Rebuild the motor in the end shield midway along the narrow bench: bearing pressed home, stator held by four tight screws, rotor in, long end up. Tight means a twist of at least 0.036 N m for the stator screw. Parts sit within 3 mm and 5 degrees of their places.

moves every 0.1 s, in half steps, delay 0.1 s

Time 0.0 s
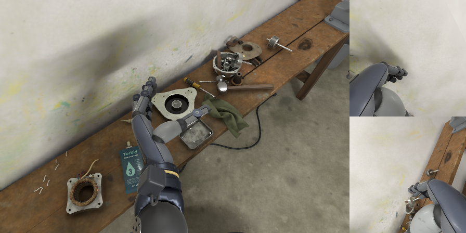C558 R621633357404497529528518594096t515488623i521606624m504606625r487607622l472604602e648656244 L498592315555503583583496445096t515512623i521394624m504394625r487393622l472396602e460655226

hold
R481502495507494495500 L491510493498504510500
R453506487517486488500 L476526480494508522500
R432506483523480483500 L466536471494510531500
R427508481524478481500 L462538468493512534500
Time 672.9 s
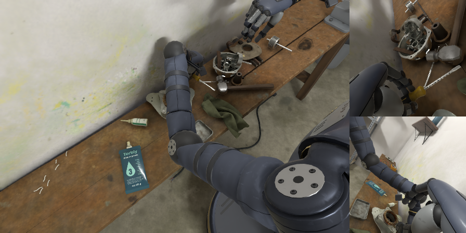C558 R554627397459587473424451457034t515522624i524571625m506572626r490540566l478539559e667580416 L511687412494600506436501423016t515470624i524439626m507438625r490459561l478459555e503649315

L500534500
hold
hold
hold
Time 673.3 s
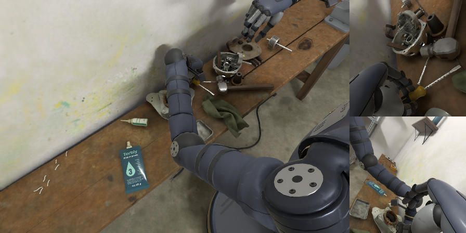C558 R554627397459587473424451457034t515522624i524571625m506572626r490540566l478539559e667580416 L511692412494600507436501423016t515470624i524439626m507438625r490459561l478459555e504650314

L499500498
hold
L499500498
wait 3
L500506500498498496500
L498512501496496495500
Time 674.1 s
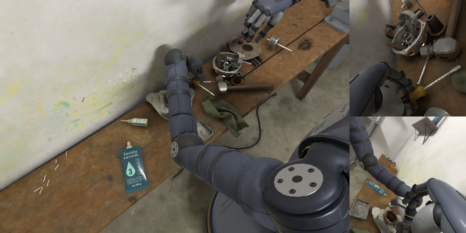C558 R554627397459587473424451457034t515522624i524571625m506572626r490540566l478539559e667580416 L511692412495600506436502423016t515470624i524439626m507438625r490459561l478459555e504650314

L498516501
L499514503499498498500
L500514500
L500512500
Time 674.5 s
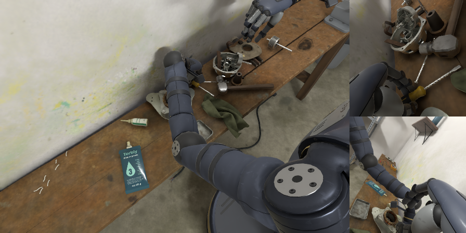C558 R554627397459587473424451457034t515522624i524571625m506572626r490540566l478539559e667580416 L511696412497600505438502422016t515470624i524439626m507438625r490459561l478459555e505650315

hold
hold
hold
Lt500497500i500501500m500501500
Lt500501500i500501500m500501500
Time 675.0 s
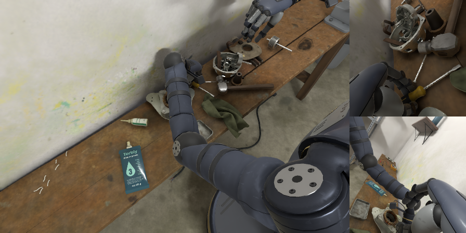C558 R554627397459587473424451457034t515522624i524571625m506572626r490540566l478539559e667580416 L511696412497600505438502422016t515470625i524439626m507438625r490459561l478459555e505650315

Lt500502500i500498500m500498500
Lt500503500i500497500m500497500
Lt500503500i500495500m500495500
Li500495500r500500501l500500501
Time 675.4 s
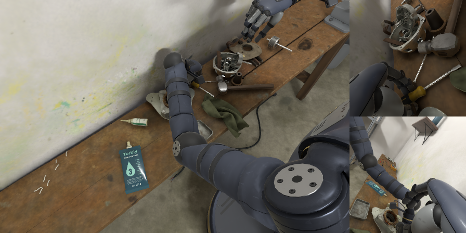C558 R554627397459587473424451457034t515522624i524571625m506572626r490540566l478539559e667580416 L511696412497600505438502422022t515473625i524436626m507435626r490459561l478459555e505650315

Lr500500502
Ll501501503
Lr500500502
Lr500500502l501501503
Lm499500500r500500502
Lr500500502
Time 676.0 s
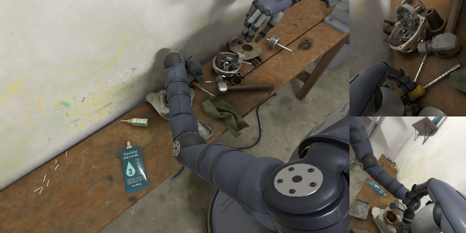C558 R554627397459587473424451457034t515522624i524571625m506572626r490540566l478539559e667580416 L511696412497600505438502422026t515474625i524433626m506433626r490459565l479461559e505650315

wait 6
Rt500499500i500502500m500499499
Rt500492501i499510502m499491494
Rt499480502i496522502m499476477
Rt500472500i494527499m500475462
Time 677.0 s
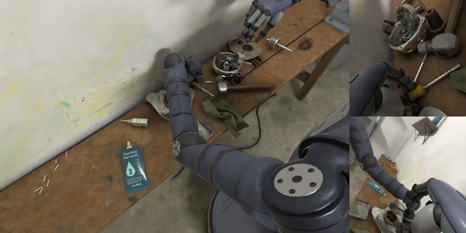C558 R554627397459587473424451457042t515514626i523582628m506560617r490540566l478539559e667580416 L511696412497600505438502422026t515474625i524433626m506433626r490459566l479461560e505650315

Rt500474497i493523496m500484462
Ri496513497m501495476
Ri497506498m501498490
Rm501499494
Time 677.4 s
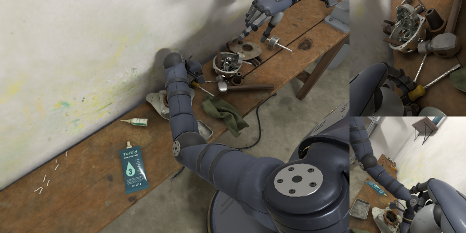C558 R554627397459587473424451457071t515489623i516605624m506544579r490540566l478539559e667580416 L511696412497600505438502422026t515474625i524433626m506433626r490459566l479461560e505650315

Rm500500495
hold
hold
Re504508500
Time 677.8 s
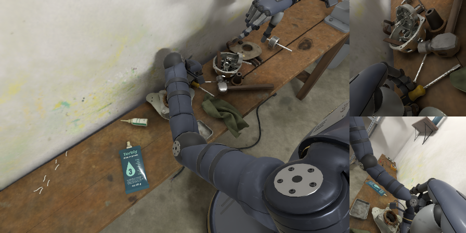C558 R554627397459587473424451457071t515488623i515604624m506544574r490540566l478539559e667580416 L511696412497600505438502422026t515474625i524433626m506433626r490459566l479461560e505650315

Re507522501
Re507528501
Re507530501
Re503524501
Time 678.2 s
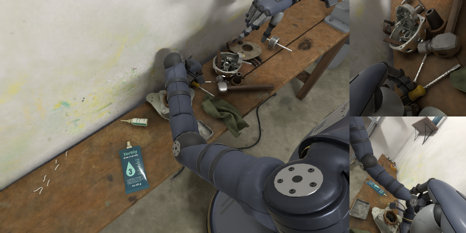C558 R554627397459587473424451457071t515488623i515604624m506544574r490540566l478539559e668585416 L511696412497600505438502422026t515474625i524433626m506433626r490459566l479461560e506650315

Re504524500
Re504524500
Re503526501
Re503526501
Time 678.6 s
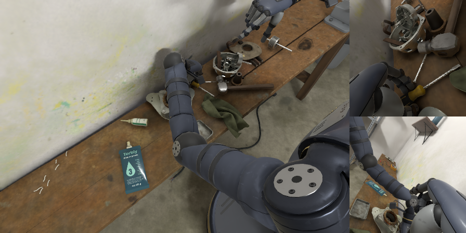C558 R554627397459587473424451457071t515488623i515604624m506544574r490540566l478539559e669590416 L511696412497600505438502422026t515474625i524433626m506433626r490459566l479461560e505650315

R507504506498506501500t500513501i500493501 L503490501
R520510517494520501500t500516500i500488501 L503466501
R530514524490532502500t500516496i500488500 L499436498
R535518526491536504500t500512490 L498412494499500498500
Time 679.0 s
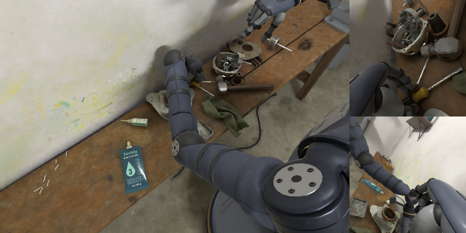C558 R557629400455586476420449469049t515504623i515592626m506544574r490540566l478539559e675593412 L511689412497600505438502422026t515474625i524433626m506433626r490459566l479461560e504649315

R535518526491536504500t501512484i500491488 L491406480502496495500
R533518527490536502500t501511487i501488482 L479418450504490489500
R531518526488534503500t501513492i501490484 L467440423506484484500e453520420
R530518524491534504500t501510497i501491492 L460460406509482481500
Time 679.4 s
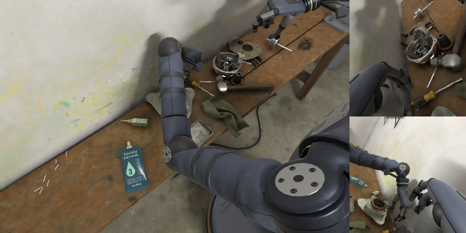C558 R564633406447583482416445495027t516518607i516578609m506544574r490540566l478539559e686595403 L508672403503600508443508418026t515474625i524433626m506433626r490459566l479461560e496650306

R531518526490536502500t500505499i501490498 L457474399510480478500
R533520527490536502500t500504500i501489500 L458478396510480478500
R533520527490536502500t501505500i501495500 L458480396510480478500
R532520528490536502500t500501500i500499500 L456482397510480478500
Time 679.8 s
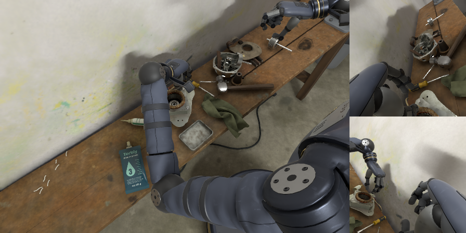C558 R571637412442581491420445522015t517526607i517567608m506544574r490540566l478539559e694595395 L499666382516597518459523412026t515474625i524433626m506433626r490459566l479461560e492656282

R532518528491534504500t500503498i501493497m500500498r500500499l501500499 L450486399510480478500
R531516526491534504500t500501500i500498500m500500501r500500501l500500501 L446494404510480478500
R531516526490534502500t500502499i500496499m501500500r500500499l501500500 L441502408510482478500
R533522527490536502500t501510497i501491497m500500498r500500498l500500498 L434510411511482480500e525504411
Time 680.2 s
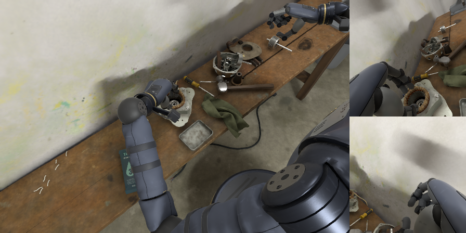C558 R577640418438579500430445545010t517528606i518564607m506543574r490540566l479539559e696588391 L489664361527592529476536410026t515474625i524433626m506433626r490459566l479461560e494658258

R533522527490536502500t501500501i500501501m500500501r500500501l500500501 L429516415509480481500
R532520528490536502500m500500501r500500501l500500501 L430522417508480479500
R532520528490536502500t500495502m500500502 L433522424509482481500
R531518526490534502500 L444518439507486486500
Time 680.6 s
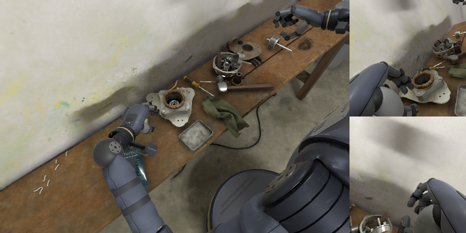C558 R584644425438578511446448566010t518529607i518565608m506543574r490540566l479539560e697584389 L474668344535584541495545411026t515474625i524433626m506433626r490459566l479461560e500659243

R531520526488534503500 L460512458504490489500
R532520528488536503500 L482506479
R533520525490536502500
R533520525490536502500
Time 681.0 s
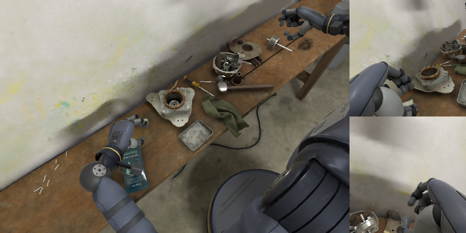C558 R591648431441578520467453582011t518529606i518565608m506543574r490540566l479539560e697584390 L469669338537582544501547412026t515474625i524433626m506433626r490459566l479461560e501659240

R532522523490536502500
R532524523490536502500
R534526523490534502500
R533526521490534502500
